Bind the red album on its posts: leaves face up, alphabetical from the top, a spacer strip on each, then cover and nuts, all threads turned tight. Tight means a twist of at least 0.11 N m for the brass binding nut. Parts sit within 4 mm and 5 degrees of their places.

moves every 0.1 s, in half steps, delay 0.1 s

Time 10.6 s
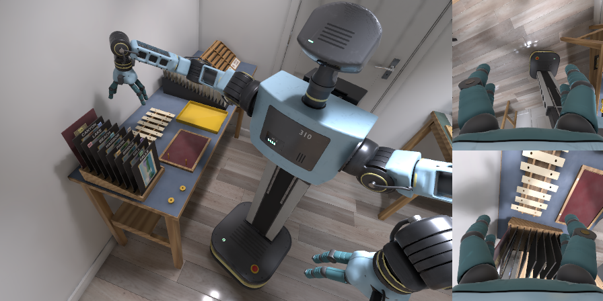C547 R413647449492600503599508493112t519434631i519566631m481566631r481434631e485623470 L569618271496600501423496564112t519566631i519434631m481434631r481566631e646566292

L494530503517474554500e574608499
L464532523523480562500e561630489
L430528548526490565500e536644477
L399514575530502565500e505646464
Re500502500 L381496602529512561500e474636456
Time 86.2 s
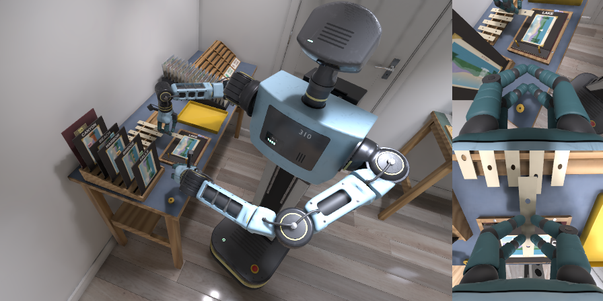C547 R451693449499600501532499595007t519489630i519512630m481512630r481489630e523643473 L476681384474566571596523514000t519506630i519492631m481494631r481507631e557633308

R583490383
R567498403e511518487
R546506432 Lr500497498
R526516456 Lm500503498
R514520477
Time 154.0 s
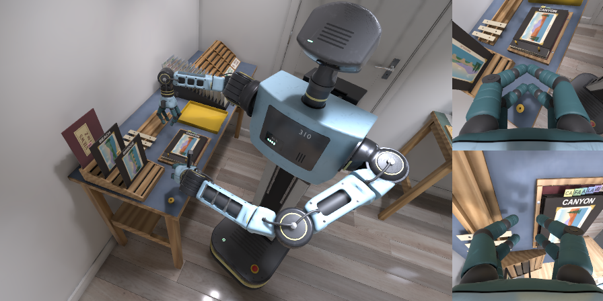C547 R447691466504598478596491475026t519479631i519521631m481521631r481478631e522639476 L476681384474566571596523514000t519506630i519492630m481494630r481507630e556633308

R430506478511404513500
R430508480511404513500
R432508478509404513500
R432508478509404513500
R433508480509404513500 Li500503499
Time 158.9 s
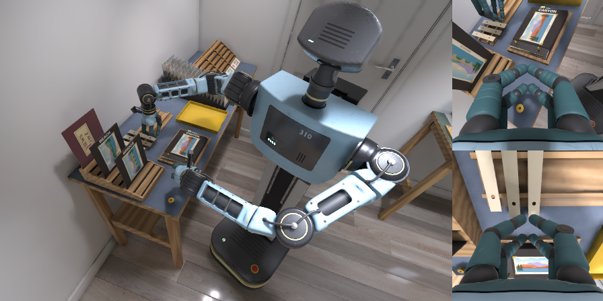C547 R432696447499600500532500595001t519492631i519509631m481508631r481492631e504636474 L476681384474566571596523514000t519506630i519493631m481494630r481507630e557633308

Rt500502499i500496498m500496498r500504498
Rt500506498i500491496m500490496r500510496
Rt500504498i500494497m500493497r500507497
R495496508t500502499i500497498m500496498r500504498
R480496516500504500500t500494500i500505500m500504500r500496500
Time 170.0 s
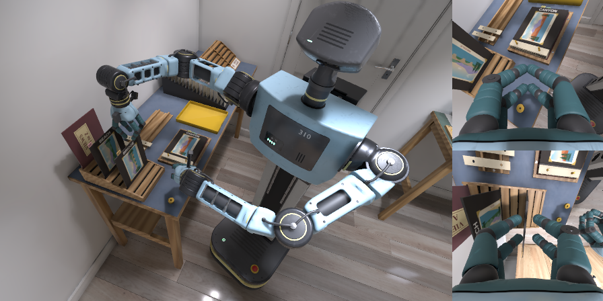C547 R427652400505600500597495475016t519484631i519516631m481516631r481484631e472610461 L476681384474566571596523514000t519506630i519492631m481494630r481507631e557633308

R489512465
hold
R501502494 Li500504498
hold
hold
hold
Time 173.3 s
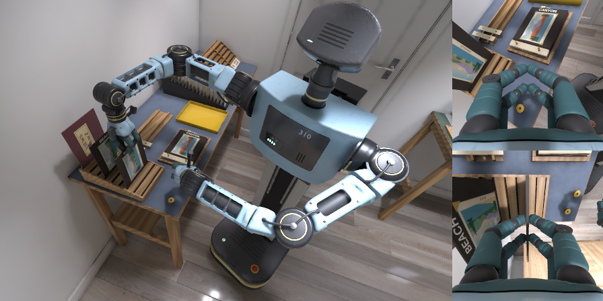C547 R425662393505600498595495468000t519492631i519508631m481508632r481492632e468605456 L476681384474566571596523514000t519506630i519493630m481494631r481507631e557633308

Rt500528480i500459465m500460465r500541464
R504494500t500527481
R504488500t500526482r500540466
R504472504 Lm500503498
R505450510498502502500
R513438537488502505500
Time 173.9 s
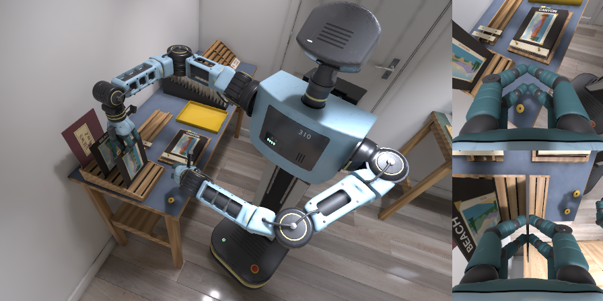C547 R425660393505600498595495468000t519494630i519507631m481506631r481493631e468605456 L476681384474566571596523514000t519506630i519493630m481494630r481507631e557633308

R527438579475502510500
R545450624461500513500e618646579
R562468668448502518500e666652579
R571482695440504519500e699626568
R576490709438506521500e701598542
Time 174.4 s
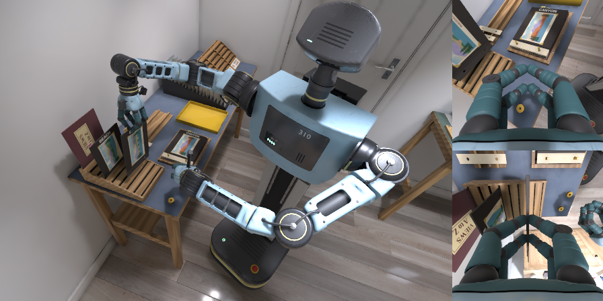C547 R431649411498597476595495469000t519494630i519507631m481506631r481493631e486627469 L476681384474566571596522514000t519506630i519493630m481494630r481507631e557633308

R578492708438506521500e681562522
R579498702438506521500e644540505
R575508675441508513500e610512504
R570522639444514499500e576502501
R562536592450522480500
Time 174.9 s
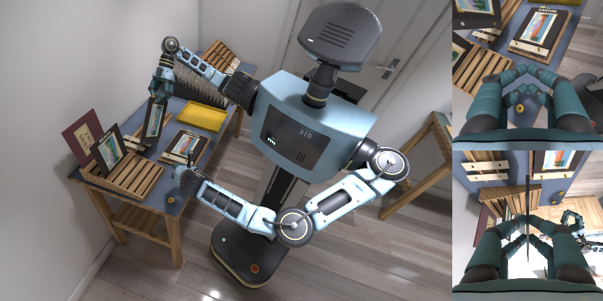C547 R446647452483574435594493467000t519494630i519507631m481506631r481493631e522641474 L476681384474566571596523514000t519506630i519493630m481494630r481507631e557633308

R558550549453528462500
R555560519456530450500
R554566505457530444500
R552566501459530442500
R552566501459530440500e537504491
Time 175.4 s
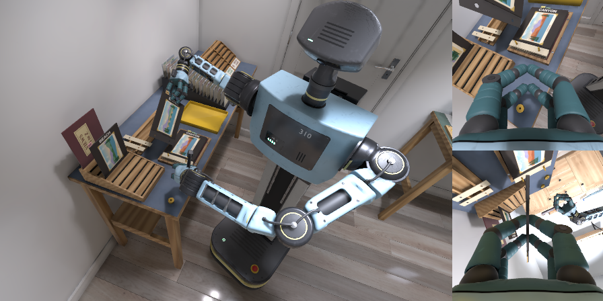C547 R459659463484549414577452458000t519494630i519507631m481506631r481493631e533645471 L476681384474566571596523514000t519506630i519493630m481494630r481507631e557633308

R552566501459532440500e537502491
R554566501457532440500
R554566499457532442500
R554568499457530442500 Lm500504499
R552566499459530444500
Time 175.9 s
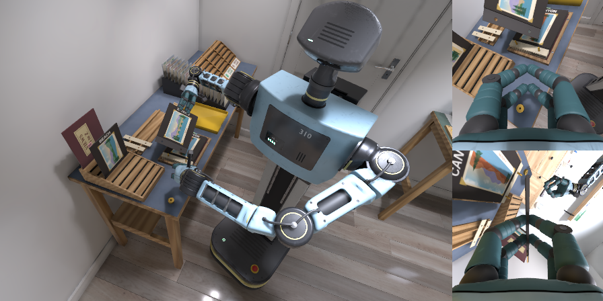C547 R469672463481530407541416465000t519494630i519507631m481506631r481493631e540646468 L476681384474566571596523514000t519506630i519493630m481494630r481507631e557633308

R550566498461528444500
R542560498468524453500t500525483m500460464r500540465
R532552497475518466500
R520540498486510479500
R510528499
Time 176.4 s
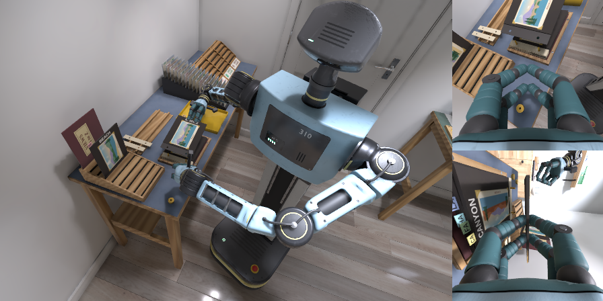C547 R478685463470513405501401486000t519494630i519507631m481506631r481493631e544649464 L476681384474566571596523514000t519506630i519493630m481494630r481507631e556633308

R504514498498502496500
R502506498
hold
hold
hold
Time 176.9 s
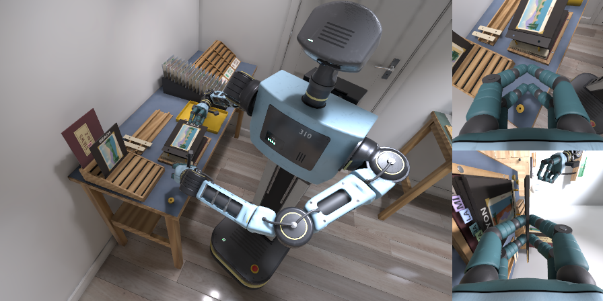C547 R479689463468511406496401489000t519494630i519507631m481506631r481493631e543650463 L476681384474566571596523514000t519506630i519493630m481494630r481507631e556633308

R502498500
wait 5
R500500498
hold
hold
hold
R502506498500500502500
R502512496
R502514496
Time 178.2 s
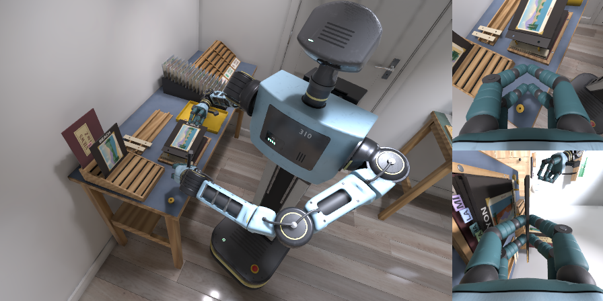C547 R479690463468511406496401489000t519494630i519507631m481506631r481493631e543650463 L476681384474566571596523514000t519506630i519493630m481494630r481507631e556633308

R502512496
R502512496
R502512498502502502500 Lm500503498
R502514498
R502516498
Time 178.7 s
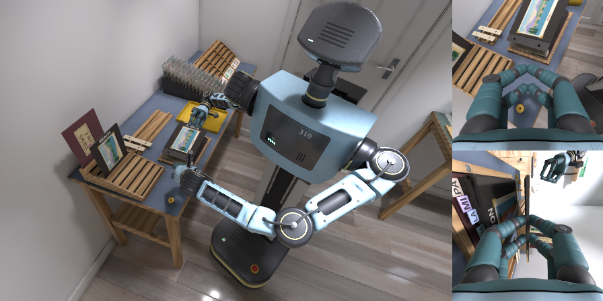C547 R479693462468511406497401489000t519494630i519507631m481506631r481493631e542651463 L476681384474566571596523514000t519506630i519493630m481494630r481507631e556633308

R500514498500500500500 Lm500503499
R500510500
hold
hold
hold
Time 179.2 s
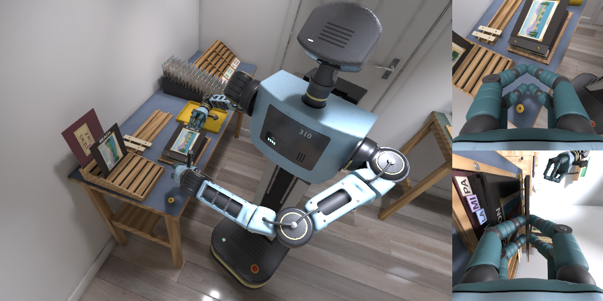C547 R479696462467512406497401489000t519494630i519507631m481506631r481493631e540652463 L476681384474566571596523514000t519506630i519493630m481494630r481507631e556633308

hold
Rt500524484m500460463
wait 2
R502500498504500498500t500520488i500466473m500465471r500535473
R502500498508500497500t500515492i500472481m500471479r500528481e508500497
R502500498517500493500t500509496i500480488m500479486r500520488
R502500498525500492500t500506498i500486493m500484491r500515492
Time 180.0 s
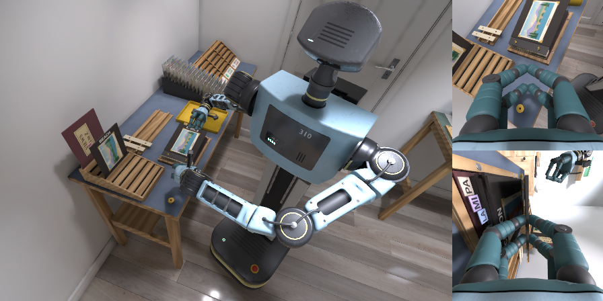C547 R479696462468515407496401485000t519493630i519506630m481506631r481493631e541652463 L476681384474566571596523514000t519506630i519493630m481494630r481507631e556633308

R502502496533500489500t500504499i500489495m500487493r500512494 Lm500504498
R500502496537500487500t500503499i500492496m500490495r500510495 Lr500496498
R500504496537500487500t500503499i500494497m500493496r500509496
R500506496537500487500t500503499i500496498m500495497r500508497 Lm500504499
R502510496535500487500t500503499i500497499m500496498r500507497e528484498
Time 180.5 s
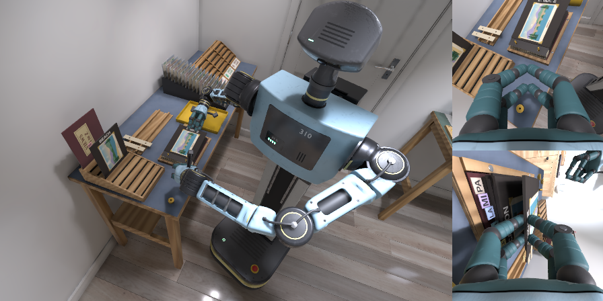C547 R479697462471540413487409462000t519490631i519506630m481507630r481491631e549648463 L476681384474566571596523514000t519506630i519493630m481494630r481507630e556633308

R500512496533500489500t500503499i500498499m500497499e521496492
R500512496527500492500t500503499r500507497e513506487
R500510496518500496500t500503499i500498500e507508487
R500506496510500497500m500498500r500507498e503508490
Ri500499500r500507497 Lm500503498
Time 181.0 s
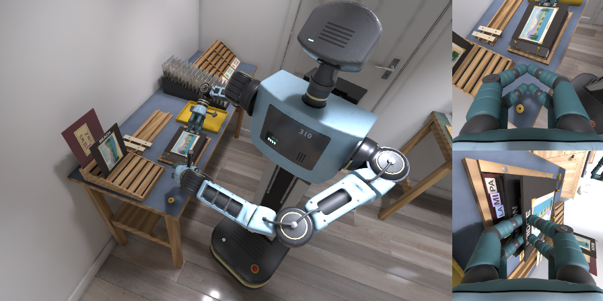C547 R479700462474559423482419444001t519489632i519507630m481507630r481490632e553646462 L476681384474566571596523514000t519506630i519493630m481494631r481507630e556633308

hold
Rm500499500
hold
Lr500497499
R502498500502500500500t500502499i500499500r500504499
R504496504506500499500t500499500i500500501m500499500r500500501
R507492515512498497500t500498500i500502500m500502500r500498500
R509486529520494496500t500496500i500505500m500505500r500496499e502494504
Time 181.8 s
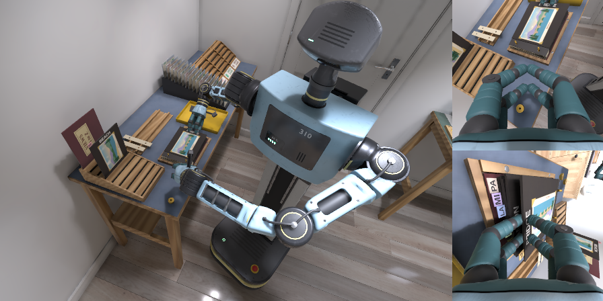C547 R479700462475561425481421442003t519488632i519507630m481507630r481488633e554647461 L476681384474566571596523514000t519506630i519493630m481494630r481507630e557633308

R504484543530482501500t500491499i500512500m500512500r500490498e491494511
R496484550535466509500t500491499i500512500m500513500r500489498
R481486553541448516500t500494499r500493499
R472486550542432522500m500505501r500498500
R459486537542422526500e441490533
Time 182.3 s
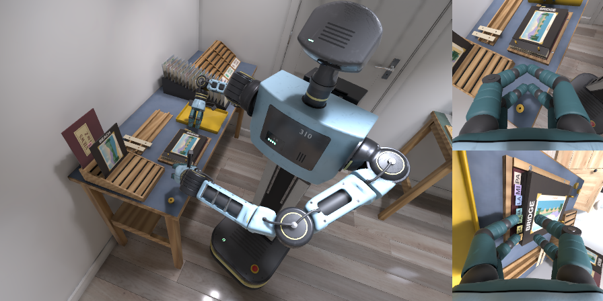C547 R479698471484575436495435424024t519479631i519519631m481519630r481478631e551644465 L476681384474566571596523514000t519506630i519493630m481494630r481507630e556633308

R444482515540416530500r500501500e440498525
R430480492537412531500e438498523
R420476471535410531500
R413476460533408531500e432490522
R410476454531408531500e427502512
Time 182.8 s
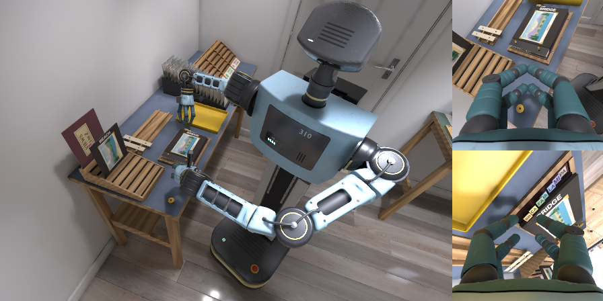C547 R466695474501590457555464425026t519478631i519521631m481521631r481479631e538641472 L476681384474566571596523514000t519506630i519493630m481494630r481507630e557633308

R412478452529408531500e427502508
R420482451526406528500e429494508
R428490450520404526500
R438498448514402519500
R444506447513400515500e432492498
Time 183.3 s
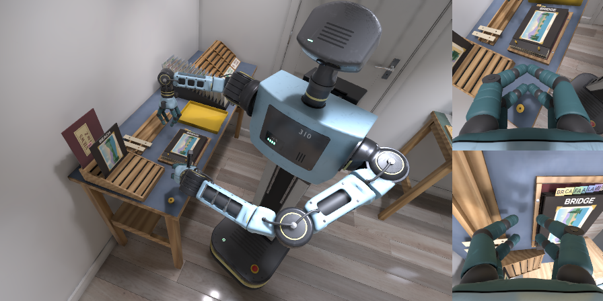C547 R448691465504598478597491477026t519478631i519521631m481521631r481479631e523640475 L476681384474566571596523514000t519506630i519493630m481494630r481507630e557633308

R449508445511398513500e432498492
R449508445509398513500e435494490 Lr500496499
R449508445509398513500
R451508445509398513500
R450508447511398515500
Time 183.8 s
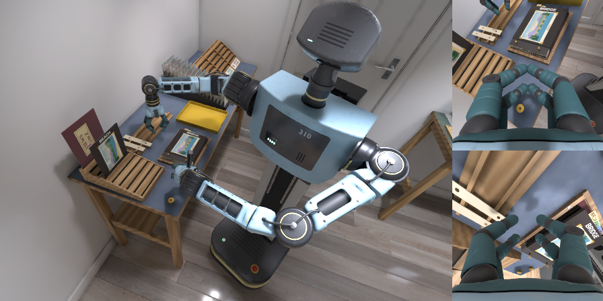C547 R435693453506599490587500550026t519478631i519521631m481521631r481479631e508637474 L476681384474566571596523514000t519506630i519493630m481494630r481507631e557633308

R454510450509406513500
R461516458507420511500
R475518470505442508500
R487518483501466506500
R497512492
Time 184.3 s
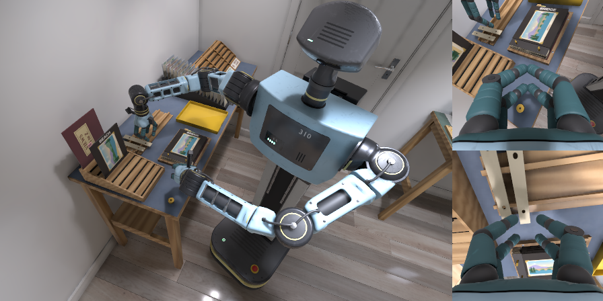C547 R426697443501600500538500592026t519478631i519521631m481521631r481479631e496632472 L476681384474566571596523514000t519506630i519493630m481494630r481507631e557633308

R500506498
R502500500500498500500
hold
hold
hold
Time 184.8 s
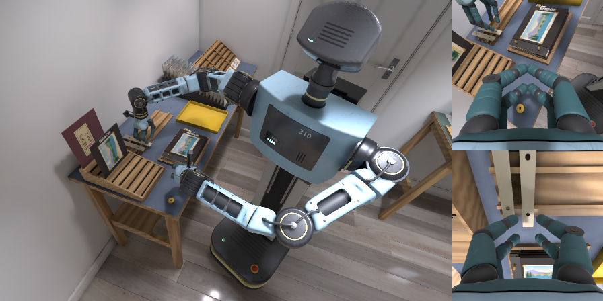C547 R425698442500600500531500595026t519478631i519521631m481521631r481479631e495632472 L476681384474566571596523514000t519506630i519493630m481494630r481507631e557633308

R496502504t500502500i500498500m500496499r500504499
R485506507t500505498i500492498m500491497r500509497 Lr500497498
R471512511t500502500i500498500m500497499r500503499
R459516514t500500501i500501501m500502501r500498501
R450520518t500498501m500505501
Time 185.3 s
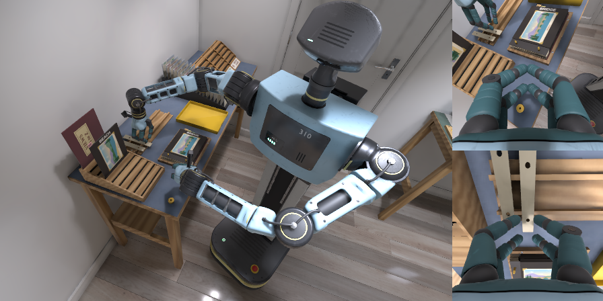C547 R421700444500600500532500595019t519481630i519517630m481516630r481484630e493631471 L476681384474566571596523514000t519506630i519493630m481494630r481507630e557633308

R450520518i500503501m500504501
R460522517
R473522512
R487520507
R496516504
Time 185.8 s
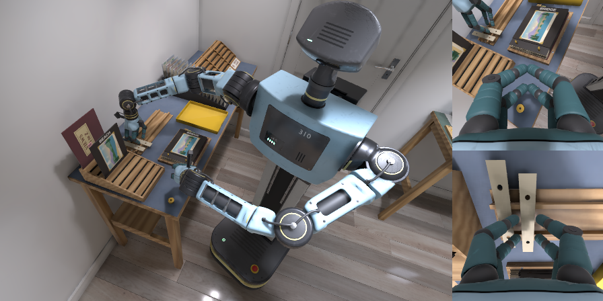C547 R412705447501600500532500595024t519480631i519520631m481520631r481480631e484630466 L476681384474566571596523514000t519506630i519493630m481494630r481507630e557633308

hold
hold
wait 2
Rt500504500i500495500m500495500r500506500
hold
Rt500504500i500495500
